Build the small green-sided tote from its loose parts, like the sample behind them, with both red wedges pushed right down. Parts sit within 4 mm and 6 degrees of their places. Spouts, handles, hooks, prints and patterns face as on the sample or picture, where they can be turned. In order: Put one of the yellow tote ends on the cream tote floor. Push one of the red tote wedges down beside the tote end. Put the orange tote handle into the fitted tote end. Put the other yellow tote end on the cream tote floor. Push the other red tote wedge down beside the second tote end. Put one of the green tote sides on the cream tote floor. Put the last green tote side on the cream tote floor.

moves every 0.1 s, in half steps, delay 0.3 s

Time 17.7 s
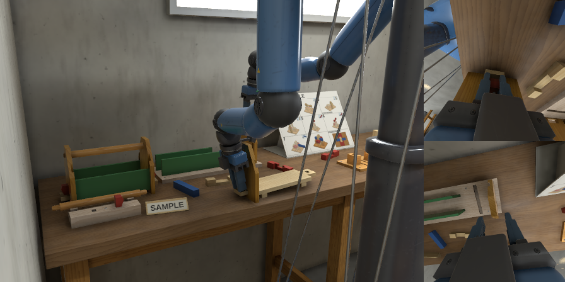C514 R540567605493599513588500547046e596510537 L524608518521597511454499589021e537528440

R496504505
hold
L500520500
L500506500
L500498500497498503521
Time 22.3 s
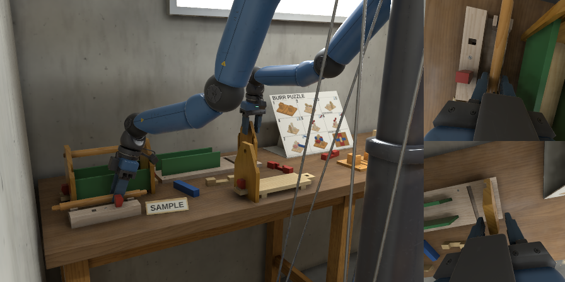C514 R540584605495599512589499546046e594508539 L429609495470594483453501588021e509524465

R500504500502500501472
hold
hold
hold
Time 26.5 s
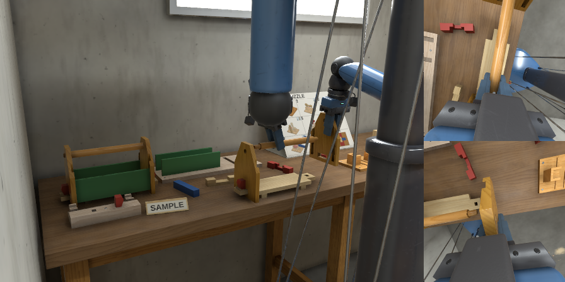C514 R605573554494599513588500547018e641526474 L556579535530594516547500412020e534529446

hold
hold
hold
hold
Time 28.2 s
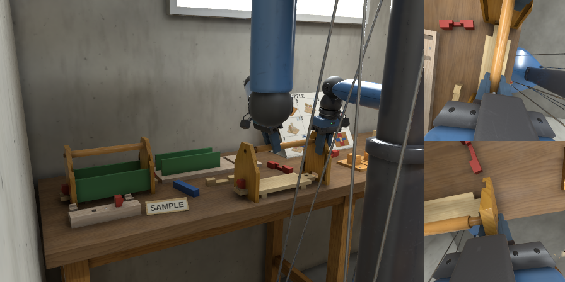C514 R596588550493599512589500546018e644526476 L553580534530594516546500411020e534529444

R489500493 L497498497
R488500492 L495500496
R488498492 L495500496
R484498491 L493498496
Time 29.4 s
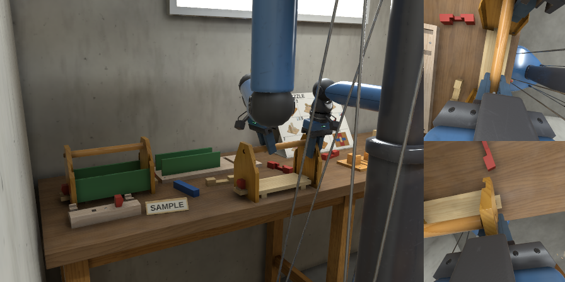C514 R587589545493599512589500546018e646526480 L548580531530594517547501412020e535529441

hold
hold
L500500500500500500511
hold
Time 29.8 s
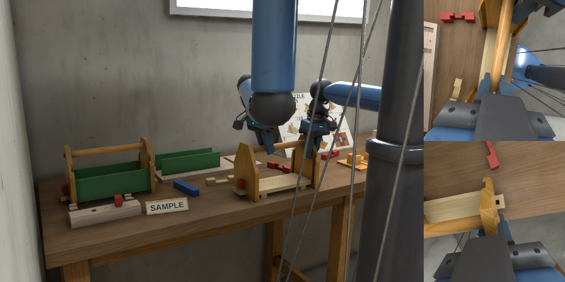C514 R585589544493599512589500546018e646527481 L548580531530594516547500412020e535529441

hold
hold
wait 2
L500496500
L499484498
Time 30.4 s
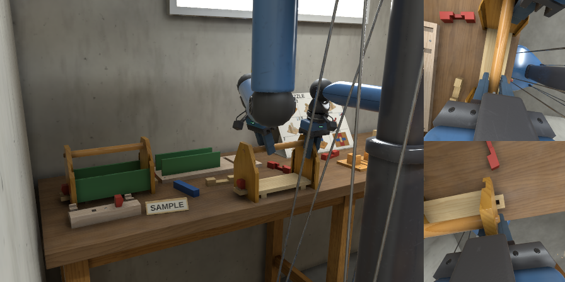C514 R585589544493599512589500546018e646527481 L548580531530594516547500412031e535529441

L495466496
L484444491
L467434485
L435456466
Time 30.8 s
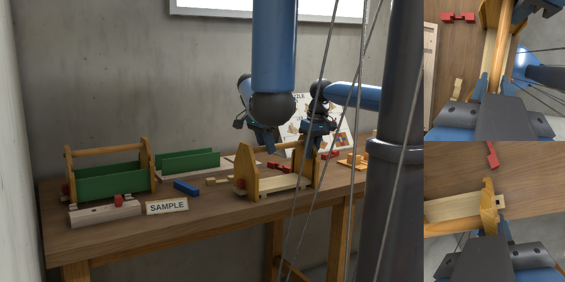C514 R585589544493599512589500546018e646527481 L547578530530594516547500412031e535529441

L406486449
L400500448
L413508455
L447528473
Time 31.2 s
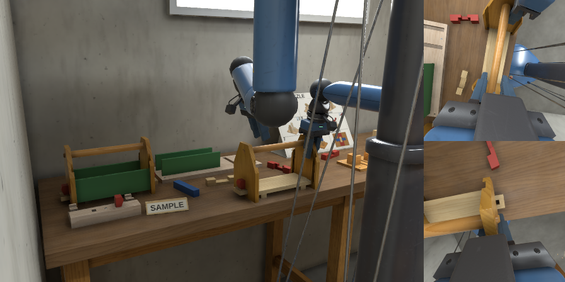C514 R585589544493599512589500546018e646527481 L536567525530594517547501412031e537528438

L480544488
L502534501
L513516506
L516506509
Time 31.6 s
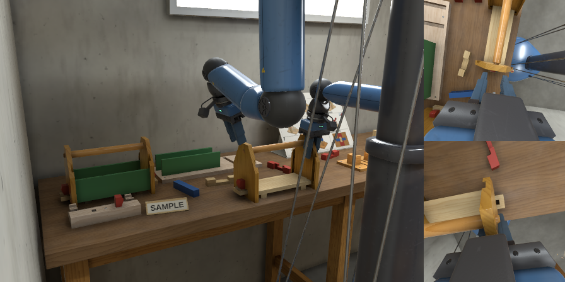C514 R585589544493599512589500546018e646527481 L521571517531594517547500412031e540528437

L515502506
L509500505
hold
hold
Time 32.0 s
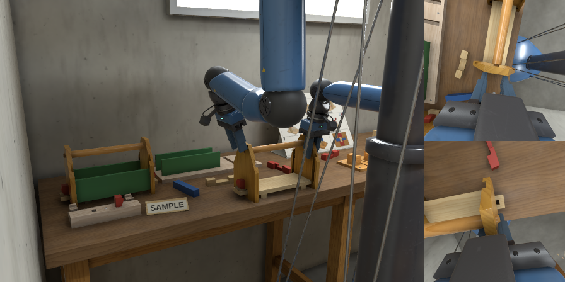C514 R585589544493599512589500546018e646527481 L524575518530594516546500411031e540528437

R500500500500498500528 L495486496
R500498500 L486472492
R502486492500500500500 L475460487
R506470485 L461456483498500501500
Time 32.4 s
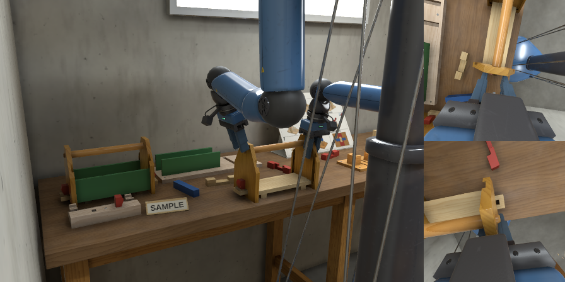C514 R585589544493599512589500546018e646527481 L525574519530594516547500411031e540528437

R515460477 L440476475496500507500
R523458469498498499500 L420500468494500513511
R537462454498494499500 L401520458491500516500
R551466441498490499500 L386530454489500518500
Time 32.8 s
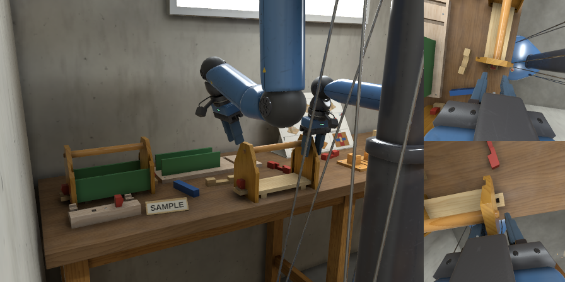C514 R586584542493599512588500547046e649526479 L517566515529594516547500412031e540528439

R554474448498492501500 L382534453488500520500
R548482470498498501500 L380536453488500522500
R540496505498508499500 L380538453487500523500
R533510538500518500500 L380540453487500523500
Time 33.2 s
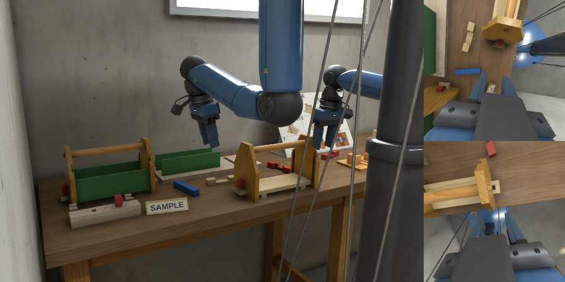C514 R596576532492599511586501551046e659521468 L495571506518598510547500412042e538529445

R534518557500524500500 L380540455488502522500
R536518558502526501500 L381540457490502522500
R529514545502520501500 L384540456489500524500
R519508528502512501500 L390538455490500522500
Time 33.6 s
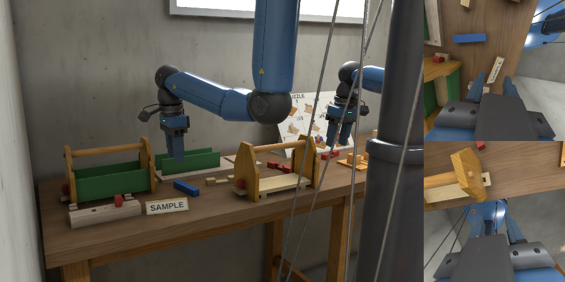C514 R605576535492599511590502543046e652520462 L469579495502600501547500412042e531529450

R511504513 L409538463491500518500
R503500503500502500500 L431538473492500514500
L459534485495500509500
L481528493
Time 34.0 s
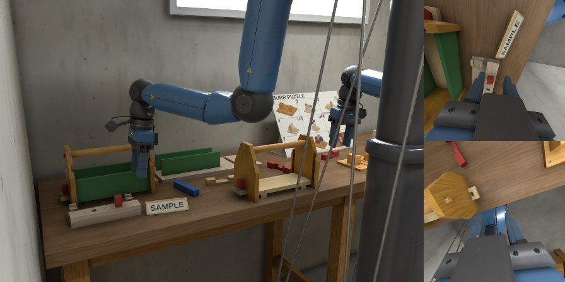C514 R610579544493599512595503532046e645522463 L442589485486599493546500411042e522528454

L494516500
R502500501 L499506502499500502500
hold
hold
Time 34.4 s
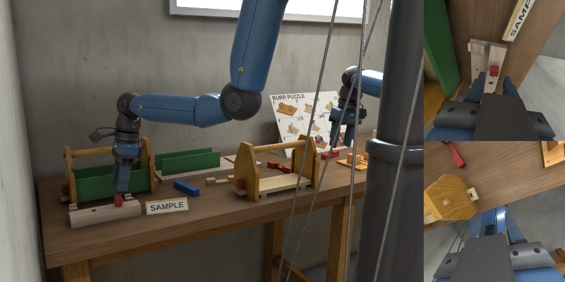C514 R610579544493599512595503531046e645522463 L436595483483598491547500411042e519527455

L501512498
L501528498
L500536500499500502500
L502538501499500502460
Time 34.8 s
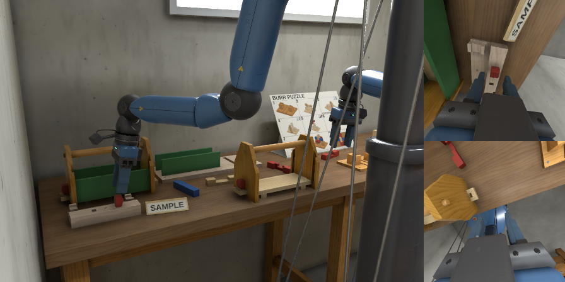C514 R610579544493599512595503531046e645522463 L436596483482598491546500411042e519527455

L502532499500500500460
L501522498500500500460
L500512500
L500504500500500500470
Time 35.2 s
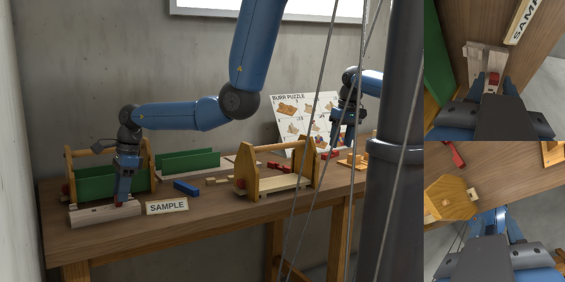C514 R610579544493599512595503531046e645522463 L436603483482598490546500411042e518527456

hold
L500500500
hold
hold
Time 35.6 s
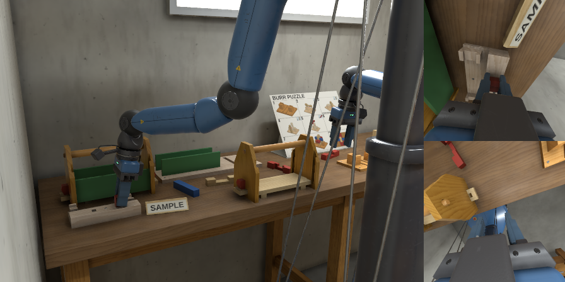C514 R610579544493599512595503531046e645522463 L436606483482598490547500412021e517527456

L500484500
L502468501
L506456502
L513450506
L538452521
L567460537
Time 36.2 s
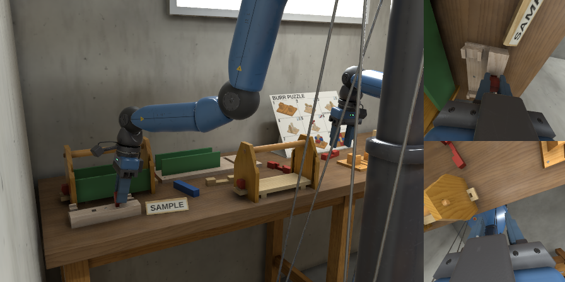C514 R610579544493599512595503531046e645522463 L437600483481598490546500411021e519527455

L590472550
L603480555500500500500
L596488551
L578492542
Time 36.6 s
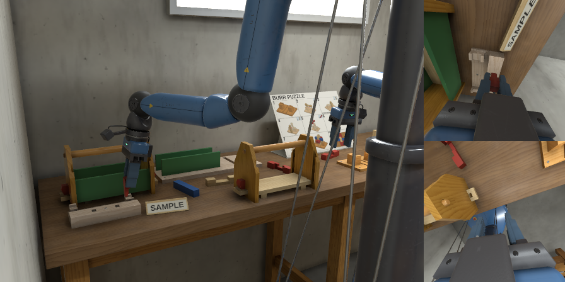C514 R610579544493599512595503531046e645522463 L450591490481598490547500411021e528528452

L554496529
L534500520
L516500511
hold
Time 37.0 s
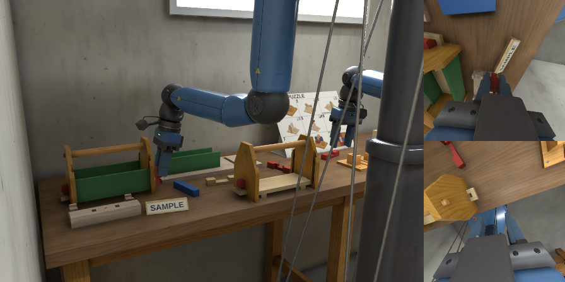C514 R610579544493599512595503531046e645522463 L468588500481598490546500411021e535529448

L500500500
hold
B500500499
B502500491
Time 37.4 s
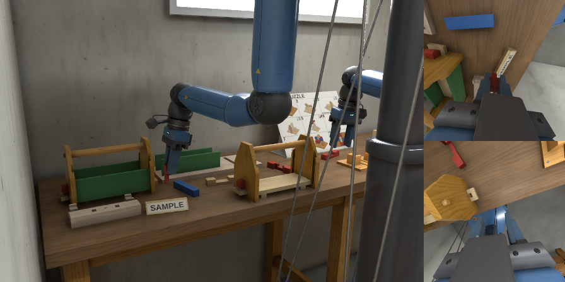C514 R610579544493599512595503531046e645522463 L470588501481598490547500411021e535529448

B505499475
B509499458
B512498446
B514498438
B514497436
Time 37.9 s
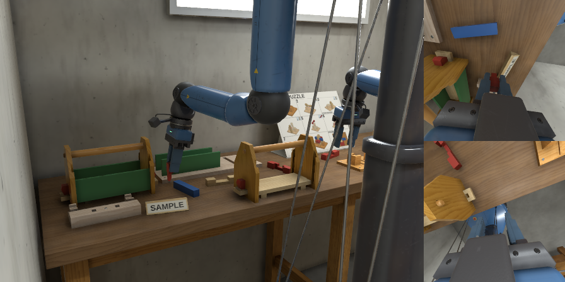C514 R616578544494599513597503524046e645522461 L473588511481598492540500408021e534529454

B514498439
B512498448
B508499461
B504499477
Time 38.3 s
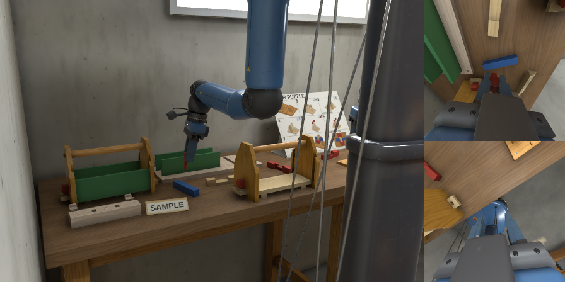C514 R631579544496599513600503505046e644522457 L484588540479598495522500402021e534529471

hold
R499498498
hold
hold
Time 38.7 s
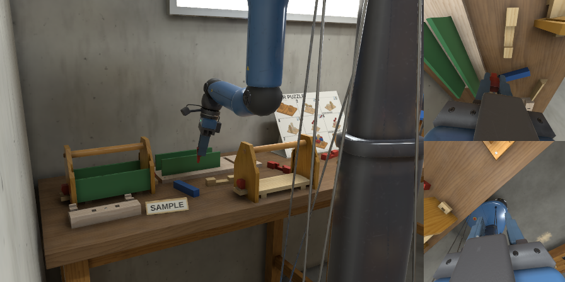C514 R638579543497599514600503497046e643522455 L491588550479598497514500401021e534529478

hold
hold
L515498506
L534494511500498500500
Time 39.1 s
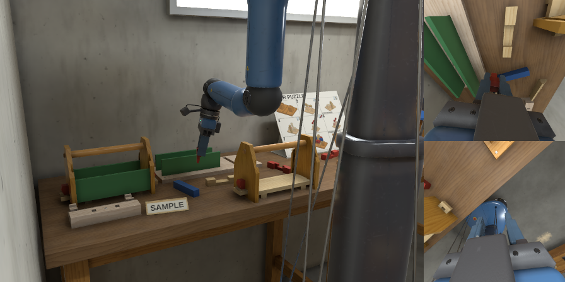C514 R637579543497599514600503497046e643522455 L491588550479598497514500401021e534529478

L559492518500494500500
L579490528502494499500
L600486538502494499500
L613484541501492498500
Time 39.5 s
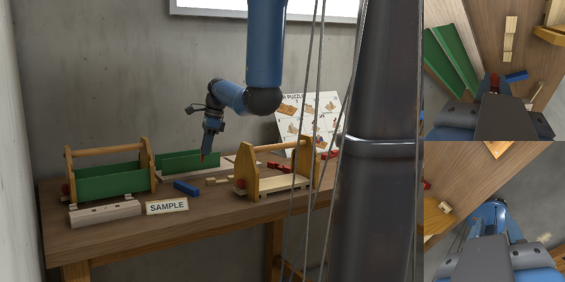C514 R638579543497599514600503497046e643522455 L498587553479598497516500401021e534529478

L619486543501490496500
L621486543503490497500
L619484541503490497500
L620484539501490498500
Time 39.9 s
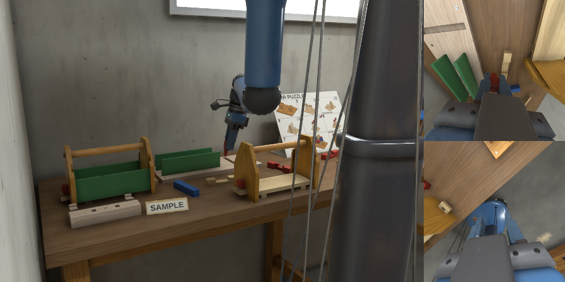C514 R638579543497599514600503497046e643522455 L522584561479598497522502402021e534529483

L620486539501490498500
L622488540501492498500
L623490536501492496500
L623494528501490496500
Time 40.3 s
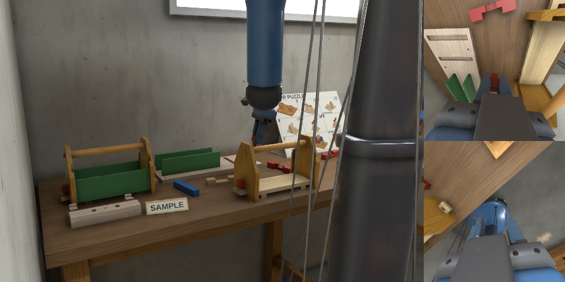C514 R638579543498599514600503497046e643522455 L552581572480598497530503405021e539527495

L615506503501488498500
L608518476498488499500
L596532445496488499500
L580542427496488499500
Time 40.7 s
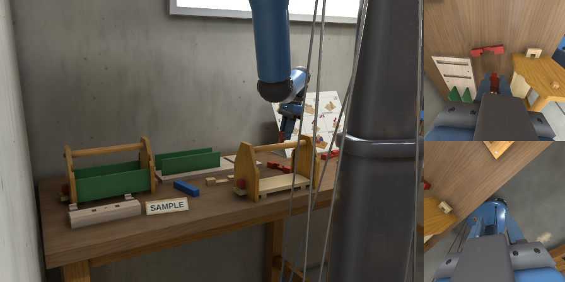C514 R638579543497599514600503497046e643522455 L575580576481598496536503407021e549523507

L557546429496490499500
L537544442496492499500
L519538462
L506528479498498499500
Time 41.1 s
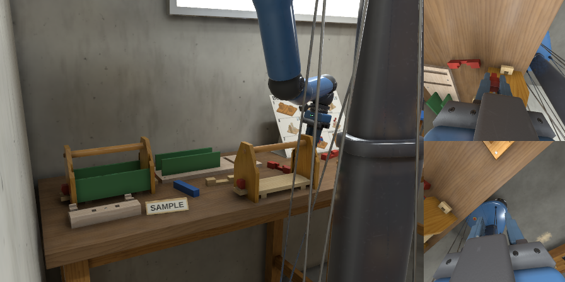C514 R638579543497599514600503497046e643522455 L593589562481598492544501410021e555523505

L498516491
hold
hold
L500498500
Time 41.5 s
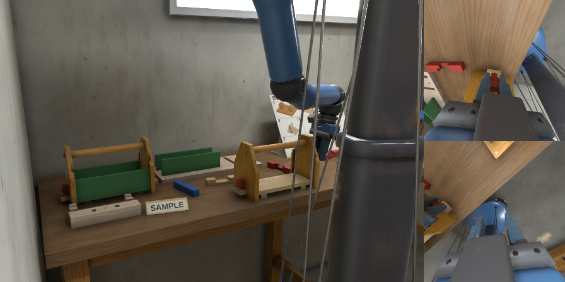C514 R638579543497599514600503497046e643522455 L595595556481598490546500411021e555523503

L499500498
L488502492
L475508487
L467514483
L469518483
L480518490
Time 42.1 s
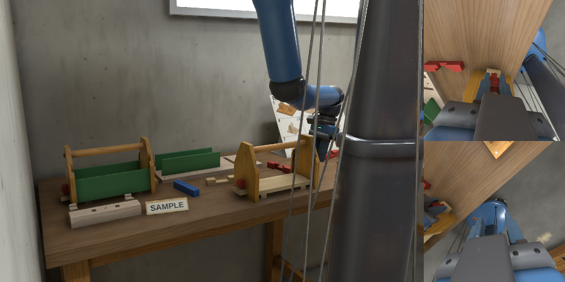C514 R638579543497599514600503497046e643522455 L594596555481598490546500411021e553524500

L491518495
L497520497500498500500
L500520500
L500524500
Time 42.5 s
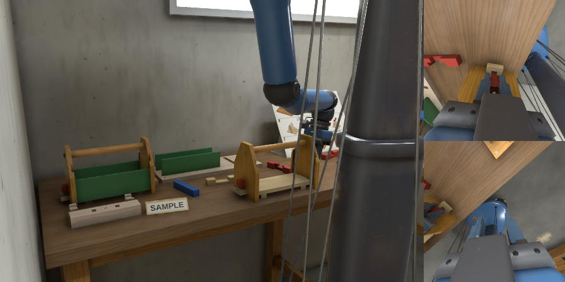C514 R637579543497599514600503497046e643522455 L588600552481598490546500411021e550525498

L498530499
L498536499
L498538499
L496538499
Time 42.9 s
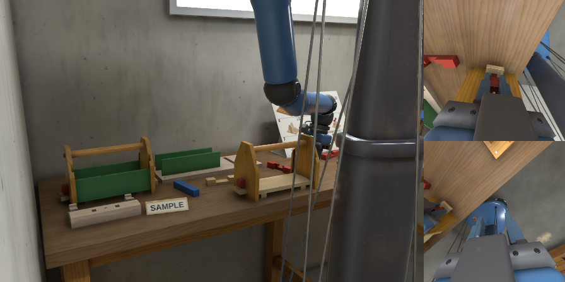C514 R638579543497599514600503497046e643522455 L588603552481598489547500412021e551525499

L496536499
hold
L495534496
hold
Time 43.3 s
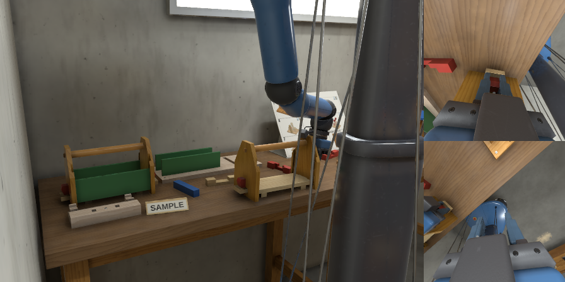C514 R638579542497599514600503497046e643522455 L588607552481598490547500412021e552524500

hold
hold
L495528496
L497512497
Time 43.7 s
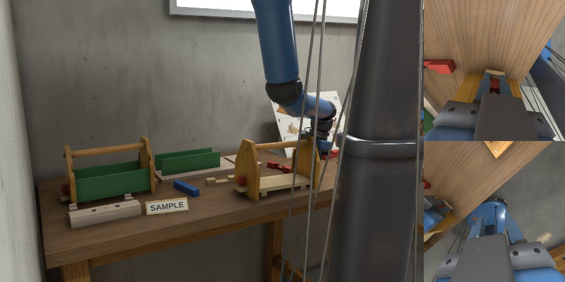C514 R638579542497599514600503497046e643522455 L588608552481598490547500412021e552524500

L499498498501502498521
L500496500
hold
L501498498500500500500
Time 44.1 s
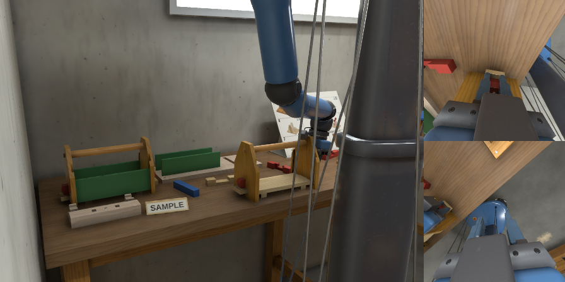C514 R638579543497599514600503497046e643522455 L588607552482598490546500411021e551525499

hold
hold
L499496502
L501484502
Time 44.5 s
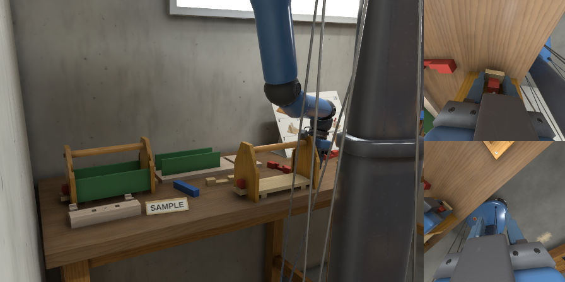C514 R638579543497599514600503497046e643522455 L588607552482598490546500411042e550525499

L505470504
L506462502
L505460504
L503462513499498502500
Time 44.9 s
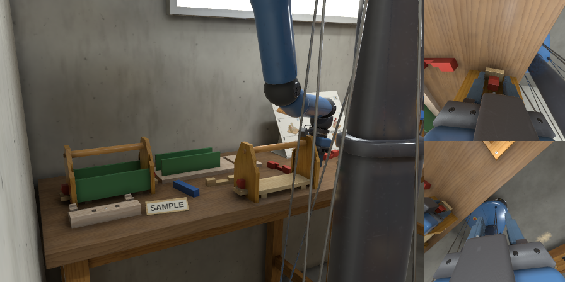C514 R638579543497599514600503497046e643522455 L588603552482598490546500411042e550525498

L500466529499494502490
L492468554501490502500
L482468572501488502500
L473470577501488502500
